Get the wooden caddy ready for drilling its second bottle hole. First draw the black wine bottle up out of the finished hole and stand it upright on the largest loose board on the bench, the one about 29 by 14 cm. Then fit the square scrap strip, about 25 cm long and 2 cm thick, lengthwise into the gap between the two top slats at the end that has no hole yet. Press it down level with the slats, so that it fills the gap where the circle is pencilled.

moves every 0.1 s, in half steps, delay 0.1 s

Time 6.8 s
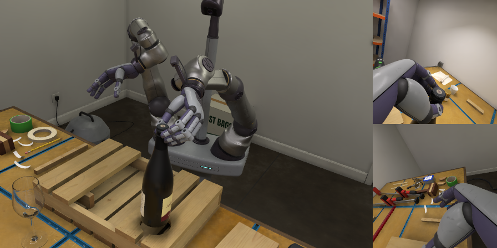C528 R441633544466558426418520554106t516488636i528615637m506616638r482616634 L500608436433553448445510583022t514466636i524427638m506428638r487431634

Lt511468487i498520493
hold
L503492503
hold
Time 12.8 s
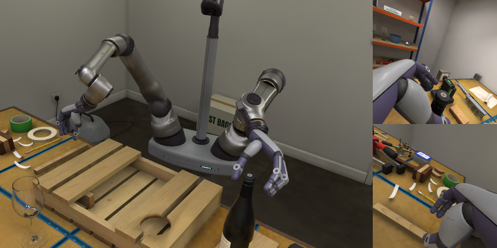C528 R405681546490598482413500549043t516522637i525581638m505581638r485582634 L557631423453555431422511562072t516493637i527404638m506404638r484404634

R499544496m500499500 L523474538
R499554496 L530472551
R499552498 L537476569
R500548500 L542480589
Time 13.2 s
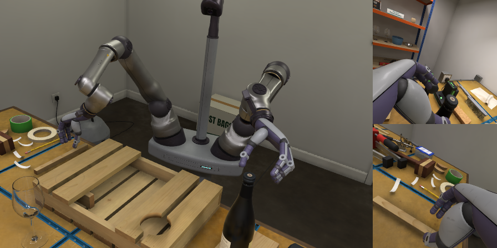C528 R404691545490598482413500549041t516523637i525580638m505580638r486581634 L563626432453555431422511562072t516493637i527404638m506404638r484404634

R499542498 L545486596
R500538500 L546488598
R500526500 L542492589502500499500
R500516500 L536494578
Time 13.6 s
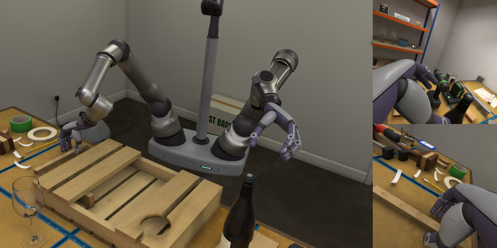C528 R405700545490598482413500550041t516523637i525580638m506580638r486581634 L572622452453554431422511562072t516493637i527404638m505404638r484404634

R500512500 L526494558
R500510500 L516496537
R500508500 L506500517
L502500506
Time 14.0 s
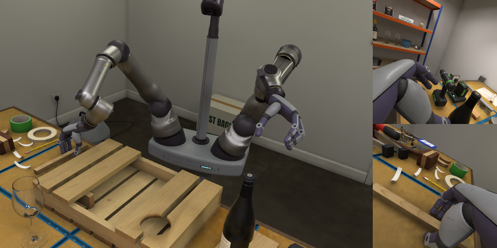C528 R404701545490598482413500550040t516523637i525580638m505579638r486580634 L578621464453555431422511562072t516493637i527404638m505404638r484404634

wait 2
Rm500502501
hold
Rr500501500 L497502499
L497502497
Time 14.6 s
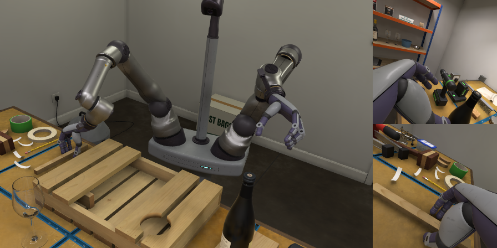C528 R404701545489598483413499549040t516523637i525580638m505579637r486580634 L578621464453555431422511562072t516493637i527404638m505404638r484404634

hold
Rm500503501
hold
L500500500
R502502499t500502500m500501501r500497500
R502496499t500508498i500497499m500499500
R500494500t501516496i499492498m500496499r500495500
